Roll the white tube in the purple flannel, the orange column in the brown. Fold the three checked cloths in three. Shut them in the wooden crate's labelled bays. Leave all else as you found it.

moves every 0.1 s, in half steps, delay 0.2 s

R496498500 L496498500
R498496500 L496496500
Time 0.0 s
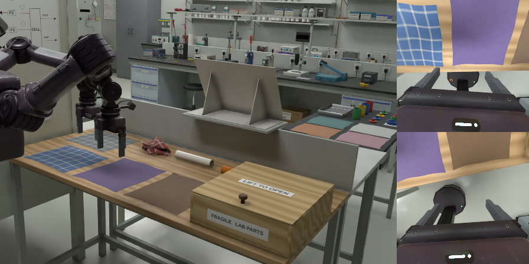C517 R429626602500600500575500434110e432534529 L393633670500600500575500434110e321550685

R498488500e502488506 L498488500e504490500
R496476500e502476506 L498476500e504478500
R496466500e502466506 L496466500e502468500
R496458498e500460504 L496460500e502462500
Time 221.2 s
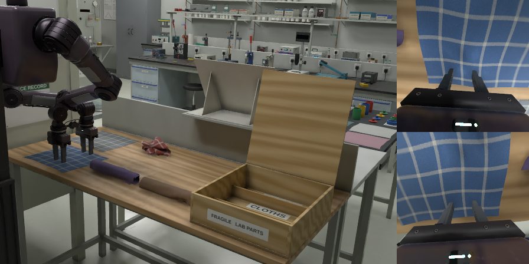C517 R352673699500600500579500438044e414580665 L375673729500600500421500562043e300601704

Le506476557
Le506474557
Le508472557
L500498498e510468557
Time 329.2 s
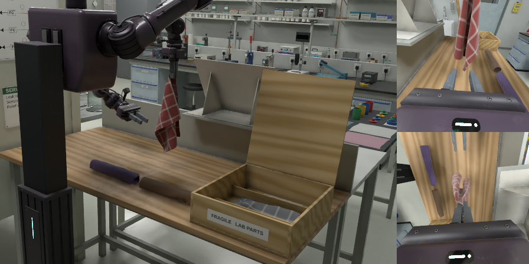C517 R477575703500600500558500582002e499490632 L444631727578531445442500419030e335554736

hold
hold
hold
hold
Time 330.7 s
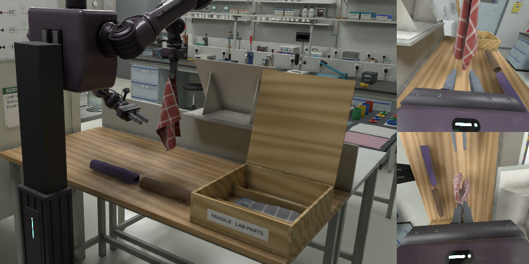C517 R477575703500600500558500582002e499490632 L444631727578531445442500419030e335554736

hold
hold
hold
hold
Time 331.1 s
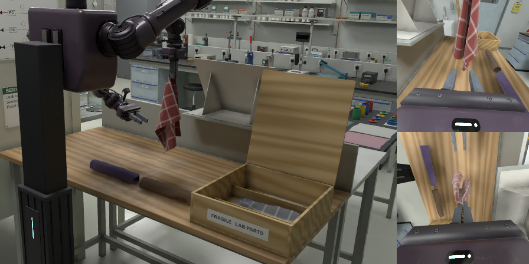C517 R477575703500600500558500582002e499490632 L444631727578531445442500419030e335554736

hold
hold
hold
hold
hold
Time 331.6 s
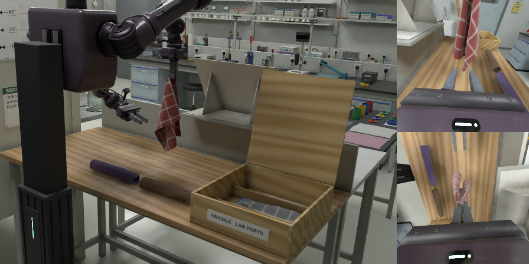C517 R477575703500600500558500582002e499490632 L444631727578531445442500419030e335554736

hold
hold
hold
hold
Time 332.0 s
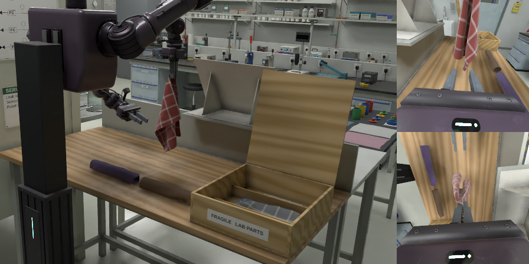C517 R477575703500600500558500582002e499490632 L444631727578531445442500419030e335554736

hold
Re503510508
Re509522511
Re511528511
R500500498500498500500e509524511 L500500496500498500500
R500498500500496498500e503516512
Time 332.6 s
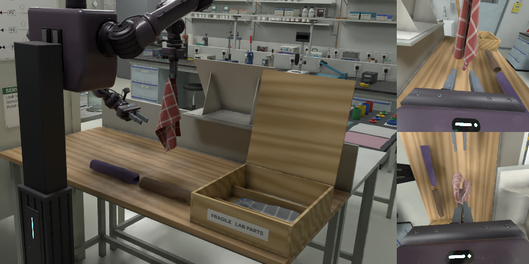C517 R477575703500600500558500582002e500492633 L443631727578531445442500419030e335554736

R498498502498490498500e497508516 L498496496500496500500
R496496504498482496500 L496496498500494500500
R496496506498476494500 L494496498500492500500
R495498510498474494500 L494496498500490500500
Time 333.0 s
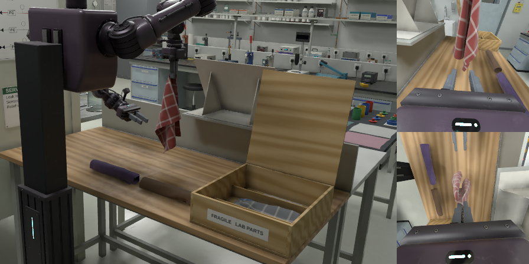C517 R477575703501600499554500584002e501495635 L444631726579531446443500418030e335554736

R495496512498472494500 L496496498500490498500
R495496512498470494500 L496494496500490498500
R495496510500470494500 L496496496500490500500
R495496510500470494500 L496496496500490500500
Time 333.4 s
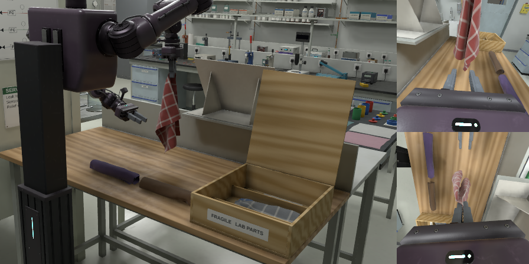C517 R476574706506600498537499593002e498493638 L443630726582530452449500414030e331554735

R495496510499470492500 L496494496500490500500
R495498510499470492500 L496494496500490500500
R495496512499470492500 L496496498500488498500
R495496512499472492500e475488516 L496496498500488498500
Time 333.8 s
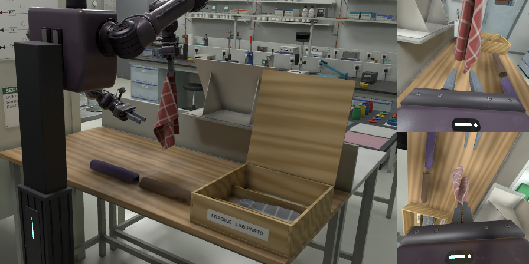C517 R475574709511599499514499599002e494491642 L442629726586530458456500410030e327554734

R495496512501474488500 L496496494498488500500
R495496514503476484500 L494494496500486500500
R495496516505476482500 L494494496500486498500
R495494516505476480500 L494494496500486498500
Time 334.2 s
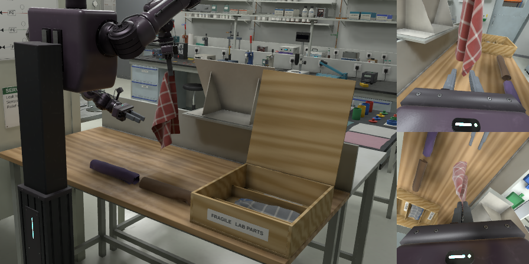C517 R474573712519598502493500600002e490489645 L441629726589529466464500407030e323555732

R495494516505476480500 L494496496500486498500
R495496516505478480500 L496494494500486498500
R495496518505478480500 L496494496500486500500
R495496518505478480500 L494494496500486500500
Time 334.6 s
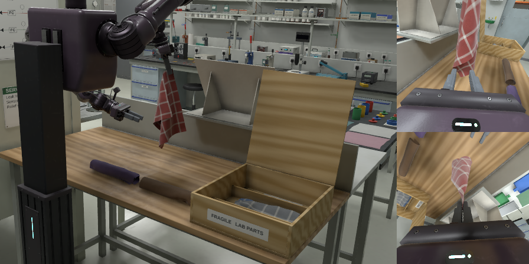C517 R472572717532594510474499597002e484486647 L439628726593528476475500403030e319555730

R493496516508478479500 L494494496500486498500
R495496514512480479500 L494494498500486498500
R495496514514482479500 L496494496500486500500
R495494516514484479500 L496496496500486500500e498500498
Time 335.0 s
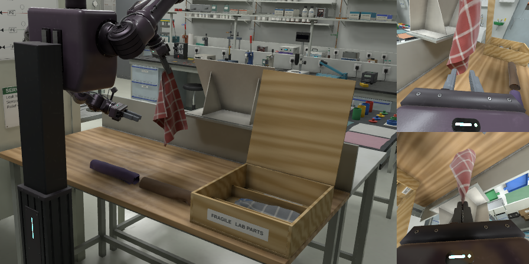C517 R471572721544588520459500591002e479484650 L438627725595527486485500401030e316555728

R495494516514484479500 L496496496500486498500
R495496516514482479500 L496494498500486498500
R495496514514482479500 L494494496500486498500
R495496514514482479500e471496510 L494494494500486498500
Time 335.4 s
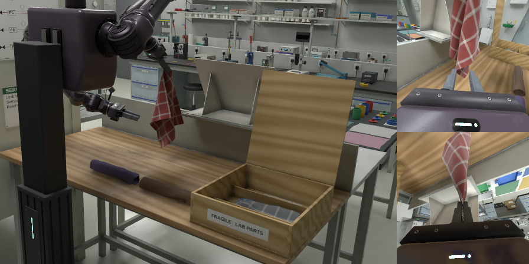C517 R470571726554577534447499585002e474483652 L437626725596527496496500400030e314556727

R495496514516484479500 L496494494500488500500
R495494514519484481500 L496496496500488500500
R495496514519486481500 L496496498500488498500
R497496514519486481500 L496496496500488500500
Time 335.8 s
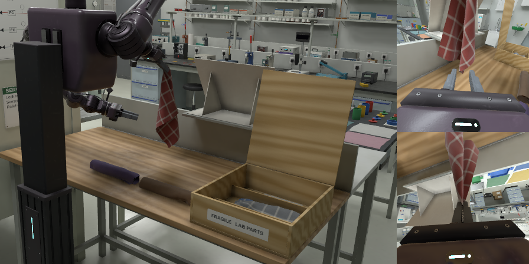C517 R469570730560563549436500577002e468482654 L436625725596526506506500400030e313557726

R495496514521486482500 L496496498502488500500
R495496512521486482500 L494494498502488498500
R495496512521486482500 L494494494500488498500
R495496512521488482500 L496494496500488500500
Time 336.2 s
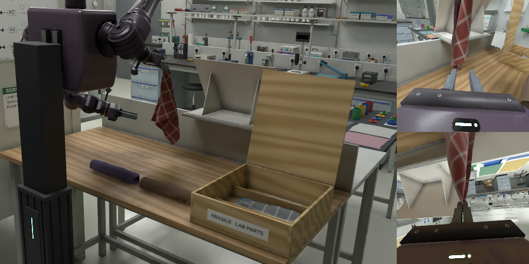C517 R468570734561546564428498569002e463483657 L435625725596525515516500401030e312558724

R495494512519488481500e484532527 L498496496500488500500
R495494510517488483500e502538526 L498496496500490498500
R498498506511492489500e507530519 L498498496500492498500
R500498500506496494500
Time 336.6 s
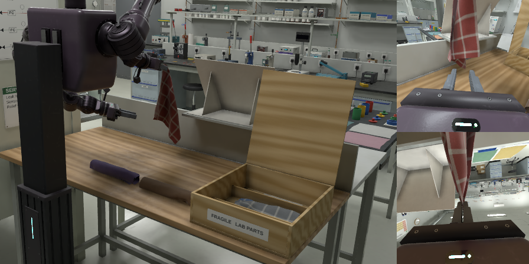C517 R466569737559526576421499562002e457488663 L434624725594525524525500403030e312560723

R500498496 L500496496502498500500
L498496496
hold
hold
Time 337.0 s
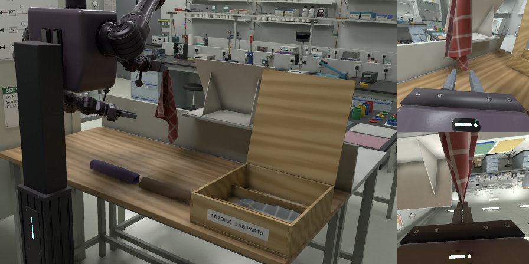C517 R466569738558519580419500559002e457492665 L434624725593524527528500404030e312561723

hold
hold
L502498498
R502498496 L502498496
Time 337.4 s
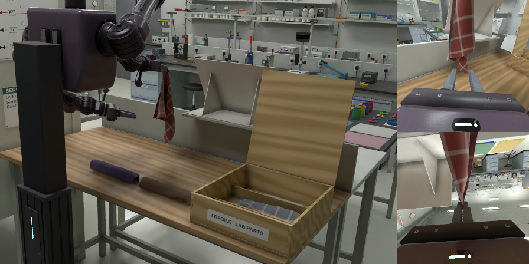C517 R466569738558519580419500559002e457492665 L433624724593524528529500404030e312561723

L502498496
hold
hold
hold
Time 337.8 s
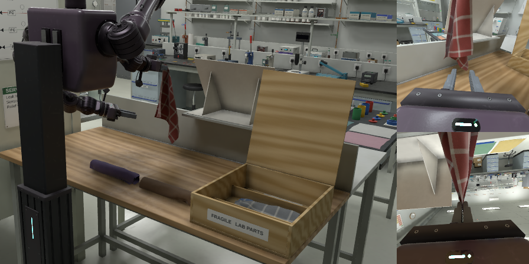C517 R466569738558519579419500559002e457491665 L434623724593524528528500404030e312561723

hold
hold
hold
hold
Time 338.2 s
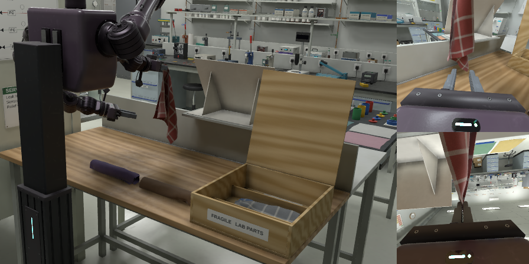C517 R466569738558519579419500559002e457491665 L434623725593524528528500404030e312561723

hold
hold
hold
hold
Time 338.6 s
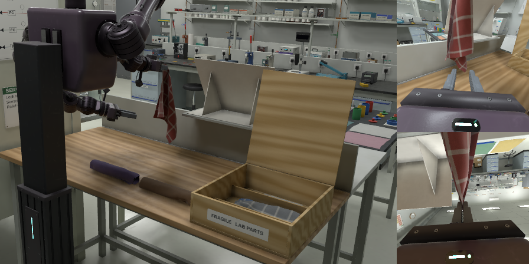C517 R466569738558519579419500559002e457491665 L434623725593524528528500404030e312561723

hold
hold
hold
hold
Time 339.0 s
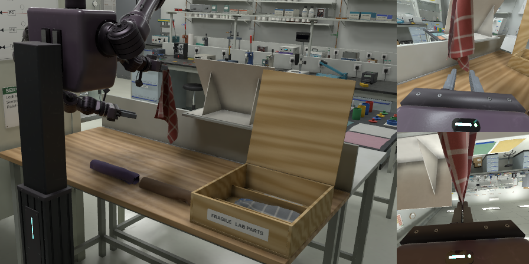C517 R466569738558519579419500559002e457491665 L434623725593524528528500404030e312561723

hold
hold
hold
hold
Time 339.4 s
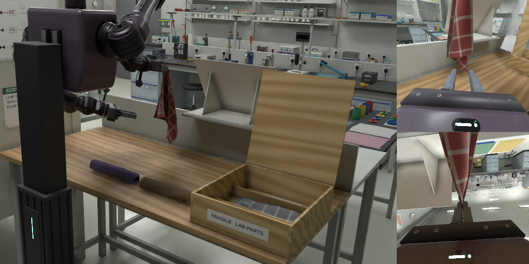C517 R466569738558519579419500559002e457491665 L434623725593524528528500404030e312561723

hold
hold
hold
hold
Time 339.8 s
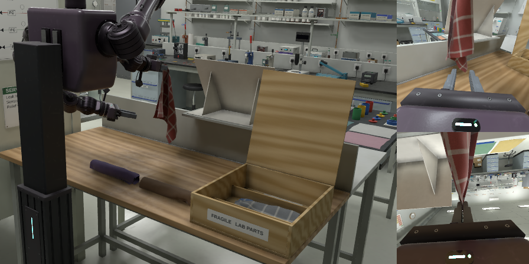C517 R466569738558519579419500559002e457491665 L434623725593524528528500404030e312561723

hold
hold
hold
hold
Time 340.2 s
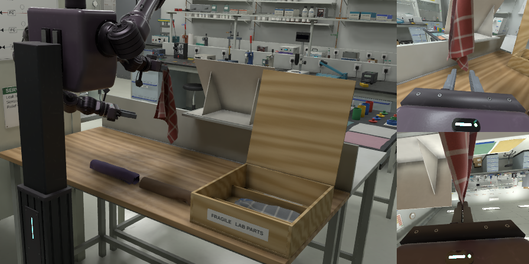C517 R466569738558519579419500559002e457491665 L434623725593524528528500404030e312561723

hold
hold
hold
hold
